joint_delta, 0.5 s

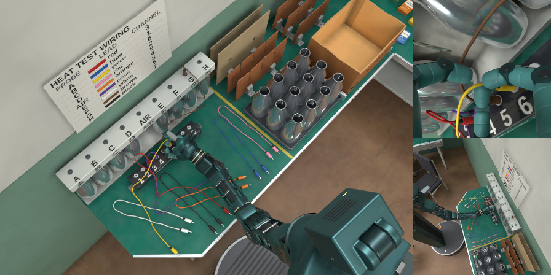R joints 17 16 67 -42 28 -137, 682 -107 91, 89 2 -45, -45 -1 -89, 10, tips 0 -21 136, 8 5 135, -9 5 135. Torso joints 646. Base. Camera 190 252 1505, 24 -30 -92, -77 -64 1

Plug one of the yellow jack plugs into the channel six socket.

R501526399576558412490t500500500i496498498m504498498 B500500500
